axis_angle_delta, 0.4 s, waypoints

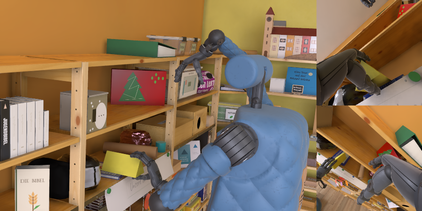R 359 -243 416, 0 0 -100, 100 0 0, 96, tips 17 -13 122, 29 106 124, 6 107 125, -18 107 121. L 501 -39 51, 100 -1 0, 0 0 -100, 88, tips 17 5 124, 28 -99 125, 6 -99 124, -17 -99 121. Camera -234 1415 594, 40 -90 -17, -91 -41 6

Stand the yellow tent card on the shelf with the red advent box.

right position: 0.0 0.0 0.0; rotation: -0.71 -0.70 -0.07 0.1
left position: 0.0 0.0 0.0; rotation: 0.78 -0.63 -0.01 0.1; gripper: 7.4; thumb: 0.0 -0.7 0.0; index: 0.0 0.7 0.0; middle: 0.0 0.8 0.0; ring: 0.0 0.6 0.0
